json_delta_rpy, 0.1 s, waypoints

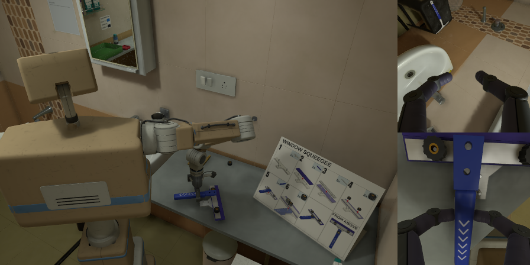R 177 -393 35, -1 0 -100, -100 1 1, 20, tips 0 -18 129, 0 19 130. L 452 286 271, 86 9 -51, 42 46 78, 35, tips 0 26 146, 0 -25 146. Base. Camera -799 -300 1076, 82 -9 -57, -11 -99 -1

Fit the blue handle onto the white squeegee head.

{"right": {"position": {"x": -16.8, "y": 25.6, "z": -7.8}, "rotation": {"roll": -0.5, "pitch": 0.0, "yaw": -0.3}, "grip": 0.05, "thumb": {"thumb_x": 0.0, "thumb_y": 17.9, "thumb_z": -10.9}, "index": {"index_x": 0.0, "index_y": -28.8, "index_z": -19.4}}, "left": {"position": {"x": 0.2, "y": -0.3, "z": -0.8}, "rotation": {"roll": 0.1, "pitch": 0.0, "yaw": 0.0}, "thumb": {"thumb_x": 0.0, "thumb_y": 0.2, "thumb_z": 0.0}, "index": {"index_x": 0.0, "index_y": -0.3, "index_z": 0.1}}, "base": {"forward": -0.4, "left": -0.6, "turn_left": 0.0}}
